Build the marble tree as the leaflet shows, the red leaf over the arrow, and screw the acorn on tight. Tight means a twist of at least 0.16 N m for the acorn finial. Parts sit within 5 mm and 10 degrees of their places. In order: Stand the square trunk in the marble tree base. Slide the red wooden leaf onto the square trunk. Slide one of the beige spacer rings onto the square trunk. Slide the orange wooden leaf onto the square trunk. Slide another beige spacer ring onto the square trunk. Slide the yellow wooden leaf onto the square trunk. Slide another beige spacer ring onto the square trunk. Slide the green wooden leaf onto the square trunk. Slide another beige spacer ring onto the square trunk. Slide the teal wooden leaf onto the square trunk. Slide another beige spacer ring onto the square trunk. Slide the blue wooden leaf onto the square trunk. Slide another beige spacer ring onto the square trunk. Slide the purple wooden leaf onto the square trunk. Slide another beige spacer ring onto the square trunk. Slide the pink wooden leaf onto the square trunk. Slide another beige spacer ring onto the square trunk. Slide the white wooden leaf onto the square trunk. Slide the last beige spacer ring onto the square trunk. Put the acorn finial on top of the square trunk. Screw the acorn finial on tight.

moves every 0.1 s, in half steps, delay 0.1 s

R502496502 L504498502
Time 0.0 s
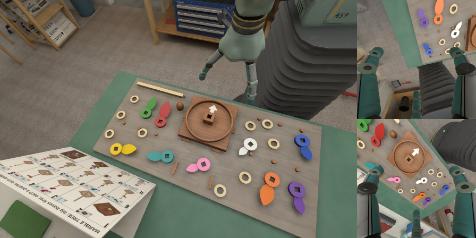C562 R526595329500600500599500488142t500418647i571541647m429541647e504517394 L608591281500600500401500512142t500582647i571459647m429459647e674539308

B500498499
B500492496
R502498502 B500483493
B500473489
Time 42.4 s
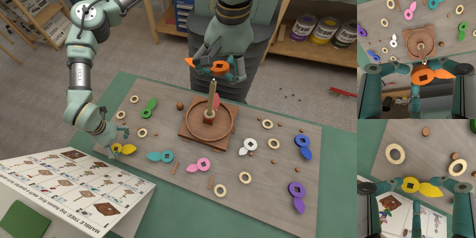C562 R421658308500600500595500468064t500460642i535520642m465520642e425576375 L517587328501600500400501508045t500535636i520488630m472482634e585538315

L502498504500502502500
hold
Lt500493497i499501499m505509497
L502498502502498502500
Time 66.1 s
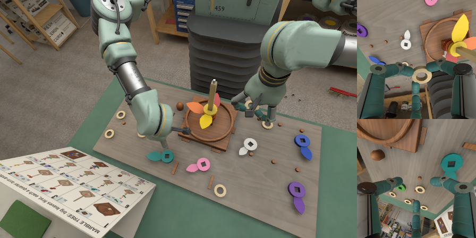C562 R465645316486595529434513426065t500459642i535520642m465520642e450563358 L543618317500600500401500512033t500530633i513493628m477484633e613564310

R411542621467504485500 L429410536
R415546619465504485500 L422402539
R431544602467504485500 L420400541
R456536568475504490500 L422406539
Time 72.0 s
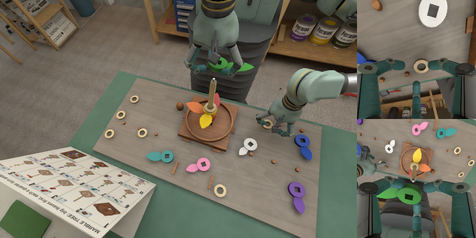C562 R511587331500600500421500561046t500465635i521512630m472518634e451530369 L573659323499600500401499512052t500534636i530483635m471483635e643588325

hold
hold
hold
hold
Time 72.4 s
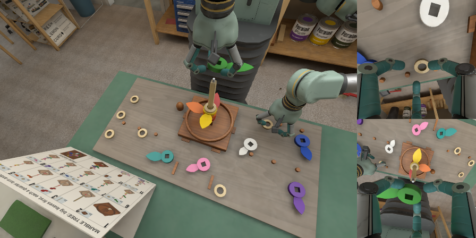C562 R511587331500600500420500561046t500465635i521512630m472518634e452530369 L574660323499600500401499512052t500534636i530483635m471483635e643588325

R495498506m504492498 L495496506498500500500
Rt500506498 L493496505
hold
R498496504t500507498
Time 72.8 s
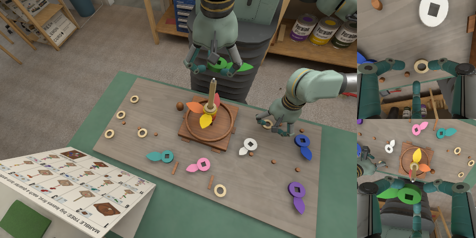C562 R511587331500600500420500561046t500465635i521512630m472518634e451530369 L573659323499600500401499512052t500534636i530483635m471483635e643588325

hold
Rm505491497
hold
R498500504505504494500t500507497 L500506500
R496502502509510487500 L500518500500500498500
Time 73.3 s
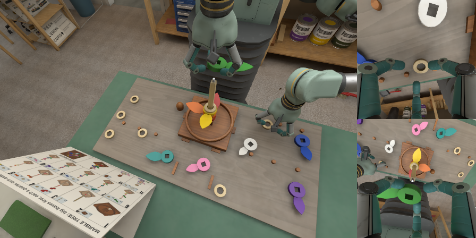C562 R511587331500600500420500560046t500465636i521512630m472518634e451530369 L573659323499600500401500512052t500534636i530483635m471483635e642588324

R494516501512514479500 L500532500
R492534501514514477500 L500542500
R494556501512512481500 L500538500
R496570502 L500528502t500500499i499501498m501501498
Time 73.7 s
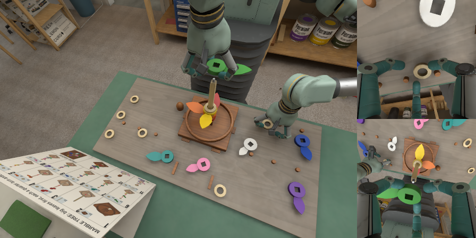C562 R510591331512599507425504567046t500465635i521512630m472518634e447536368 L573665323500600500401500512052t500534636i530483635m471483635e642591324

R500570504 L500514502t500495497i496502497m504502497
R500562504 L500506504m504502498
R500552504501500494500 Li496502499m504502499
R498548504503500488500 L500500504t500503502i496502500m500501500
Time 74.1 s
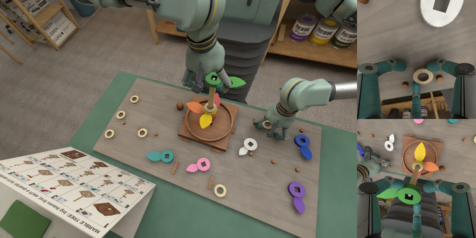C562 R510603331515599509427505568046t500465635i521512630m472518634e444545366 L573668322500600500401500512045t500531633i526485633m474484633e641593325

R496550502508500477500 Lt500501501i497502498m503503498
R496552502513500465500 Lt500497499i494504496m507505496
R496556502514500459500 L500490502t500493498i492505494m510507494
R498558502514500459500 L500476502i493504496
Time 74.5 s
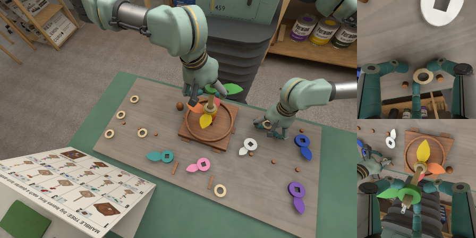C562 R510612331529595514428512569046t500465635i521512630m472518634e439556366 L573669323500600500401500512040t500531633i521488630m476485632e641593325

R500570504511500467500 L510452501t500492496i494503498m508507496
R500580502508500477500 L524430498t500491495i495503500m509510496
R502592504 L528412497i497502501m508510497
R500594504 L522402498t500494497i500500501m506511497
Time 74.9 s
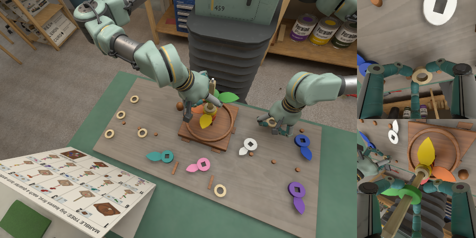C562 R511624331546586520431521570046t500465635i521512630m471518634e433572368 L576660322500600500401500512032t500529632i514492628m478483632e644589325

R500578504 L492396503t500496499i503498502m504510497
R498552504t500506498m506493497 L453394508t500497499i505497502m502509497
R498526502t500503499m502497499 L419394513t500495498i502499501m504509497
Rt500500501m500500501 L402394515t500492496i497502498m508511494
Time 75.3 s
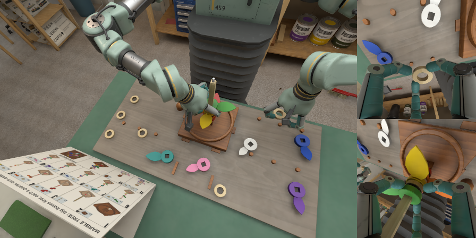C562 R511637331547586521431521570046t500465635i521512630m471518634e433582369 L573643322500600500401500512035t500530633i517490630m477485633e645581325

Rt500498501i502501500m498501502 L398394515t500491496
R500492504t500496504i503502500m498501504 L398394517
R490478499t500495505i504503500m497501505 L398394517
R476464494t500494506i509506508m496502506 L398394517
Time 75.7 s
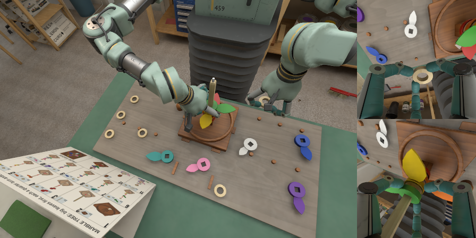C562 R511638331547586520431521570052t500462638i523513630m469520637e433582369 L556625324500600500401500512032t500530632i513492628m477485633e627572315

R444464477t500498502i509505509m499500502 L396394517
R411478460498498504500t500502500i508504508 L396396517
R391502436489490511500t500504498 L396396517
R387524420480478520500i501501500m501499499 L398396515m508512494
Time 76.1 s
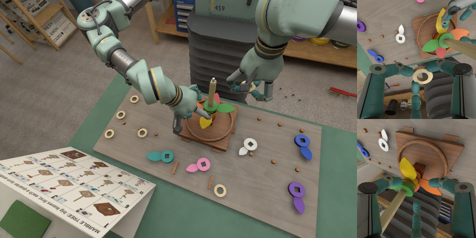C562 R500633326546587520431521569062t500460641i532518639m467520640e431578370 L538607327501600500401501512032t500530632i513493627m477484633e607560310

R394550404473468530500t500499501i502501502m499500502 L402406515
R401568395469462537500 L408424514
R409582394468458543500 L427450514
R415586396468456545500 L449474510
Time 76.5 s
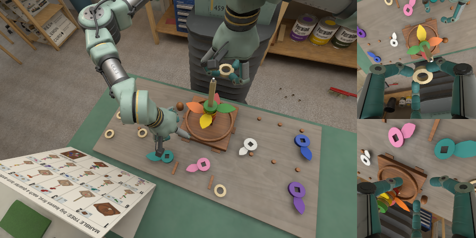C562 R481643309528595513416517552064t500460642i535520641m466520642e436574366 L520591329501600500401501512032t500530632i513493627m477485633e588548311

R431578416474460542500 L473490506
R451564437481466534500 Lt500492497m507513494e486510499
R473540465488478525500
R489520485
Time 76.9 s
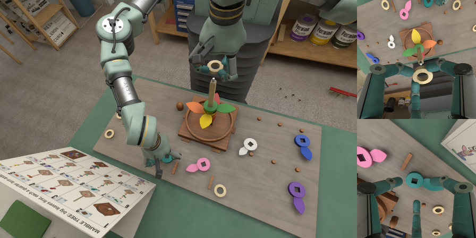C562 R468656294504600503405503530064t500460642i535520642m466520642e447578359 L515589329501600500401501512032t500530633i513493627m477485633e581545312

R498504498495496506500
hold
hold
hold
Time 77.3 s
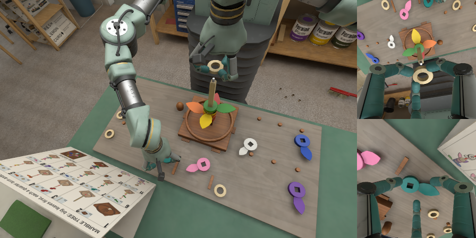C562 R467658292500600500404499527064t500460642i535520642m466520642e449579358 L515589329500600500401500512032t500530633i513493627m477485633e581546312

hold
hold
R504498502 L504498502
R504498502 L504498502
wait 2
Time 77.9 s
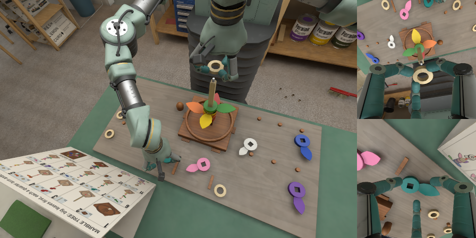C562 R468658292500600500404499527064t500460642i535520642m466520642e449579358 L516590329500600500401500512032t500530633i513493627m477485633e581546312

R502508502 L500510502504500498500
R502520502498500498500 L498522500
R502536504 L498546500506498497500
R502542504 L498560500
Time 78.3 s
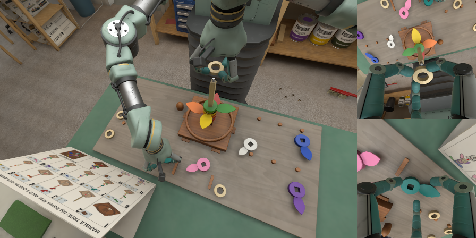C562 R468659292500600500404500527064t500460642i535520642m466520642e450580358 L516591329501600501401501512032t500530633i513493627m477485633e581548312

R502536504 L500564502
R502522502 L502558502502500502500
R502510502 L502550502508500505500
R504506504t500502499i496498495m503498495 L502548502519500510500
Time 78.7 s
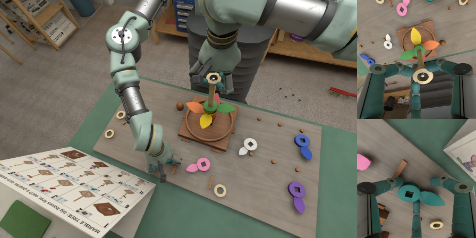C562 R468666292501600500404501527064t500460641i535520642m466520642e451585358 L515601329502600503401502512032t500530633i513493627m477485633e581555310

R504506504t500505494i495498494m504497494 L502550500535500517500
R504506502t500505493i496498494m504497494 L502554498548500524500
Rt500503496i496498495m500499499 L502558498554498527500
R502498502t500499503i499499500m502498500 L502562500554498527500
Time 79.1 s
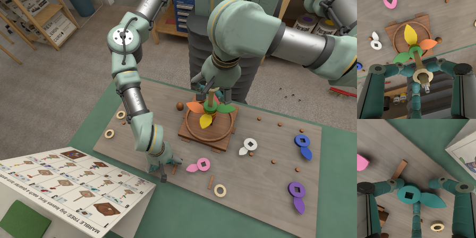C562 R468667292501600500404501527056t500464637i530517636m469519637e451586358 L515611329493598521401491511032t500530633i513493627m477485633e587569308

Rt500502504i495497500m507495499 L502572502542498520500
R499496506t500506502i492495499m512492496 L500582504527500514500
R500488504t500508499i490494496m513492495 L500584504513500507500
R498474502502502502500t500509497i490494492m513490490 L500580504
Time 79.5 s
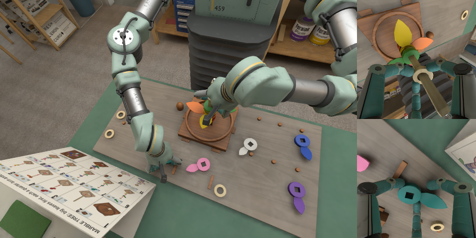C562 R468667292501600499404501527051t500465639i525515635m471519637e451586358 L515623330481587546403476506032t500530633i513493627m477485633e594587308

R491448493500512502500t500512491 L500556502e501540508
R481424486500528500500t500513490i497498496m508488492 L500532502t500494497m505509496e497526506
R479408488500546500500t500511492i499500500m506487495 Lt500498499m502503499
R486400495500560500500t500509495i501501501m505486495 L500508504t500501500i503498502m500499500
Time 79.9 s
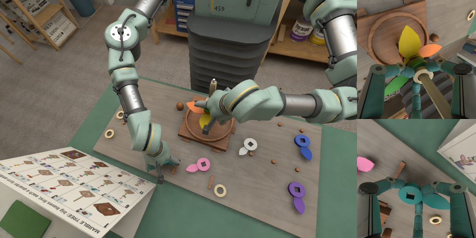C562 R467660291500600500406500533041t500466636i516509627m475521633e450581358 L515634330479585548404474505031t500530633i511494625m476486633e596595310

R515398517500568500500t500507497i503502502m504487496 L500502504t500501502i505497503m499498500
R542396542500570500500t500506498i504502502m502489497 L500496502t500503505i506496504m498498500
R565396564500570500500t500505499i505503503m502491498 L505478492t500504507i507496505m497499500
R572394573500572500500m503493498 L510466473498498498500t500503504i507496504
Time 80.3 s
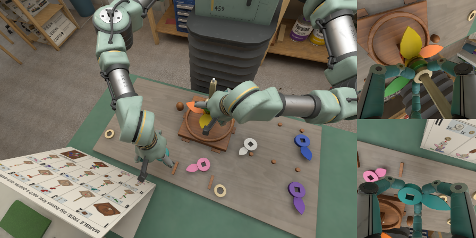C562 R468643292500600499425501566044t500465635i518511629m473519634e447570359 L515634329480585548404474505035t500532635i512493624m474484633e596595310

R576396575502572500500t500505498 L518470435495492493500t500499500i507496503m497499502
R578396575502572500500i501501500 L523492400489484487500t500499498i511494507
R580398573502572498500t500506498m504493498 L521522371484472478500t500499496i510494507
R578396573502572498500i499499499m505492497 L517544357478464472500i508495505m499500501
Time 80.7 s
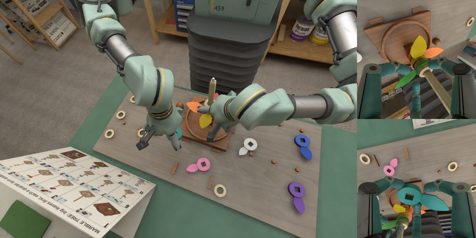C562 R480625304500600499459501591047t500464635i522513631m472518634e442558363 L517631320481587545403477502045t500534638i521488630m471483635e597589309

R578396573502572498500t500507498m505491497 L511562352475458470500
R578396573502572500500t500508497i498498499m506491497 L507570350471456469500t500500499i503499501
R578396573500572500500i498499499 L507574352468454473500i502499501
R578398573500572500500 L507576354466454475500
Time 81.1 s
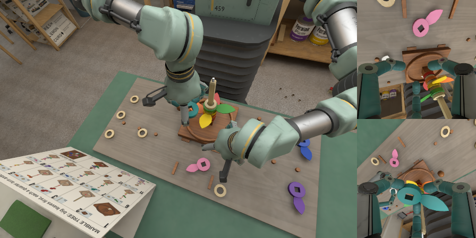C562 R494607316500600499501501600047t500465636i521512630m471518634e443547366 L520641294487595530402493481052t500534635i529483635m470483635e591585308

R578406573500572500500 L508574368466454479500t500501501
R574420571502568500500e535466495 L506570386468456481500
R563444560502558498500t500507497i501500500m506492497 L505556422473464486500
R546466546502544498500 L502538456481476490500
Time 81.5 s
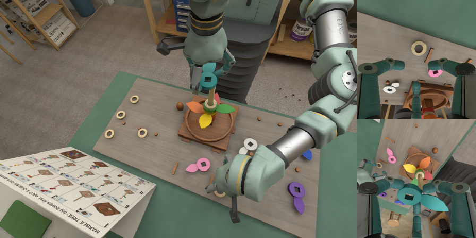C562 R507591329499600499543501590046t500465635i520511630m471518634e449538366 L522654269496599510411501455053t500534635i530483635m470483635e578587309

R526484528500526498500m505492497 L499518484486486495500
R513494515500512500500t500506498i501501501
hold
hold
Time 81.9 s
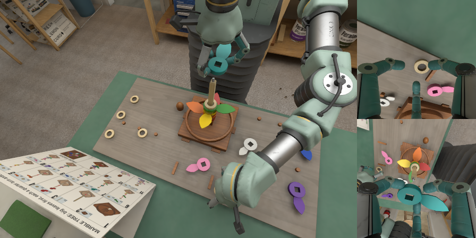C562 R513587335500600500560500580046t500465635i520511630m471518634e451537365 L522659262500600501416500445053t500534636i530483635m470483635e573589311

hold
R498498502 L500498504
hold
R496502504498500496500 L499504506
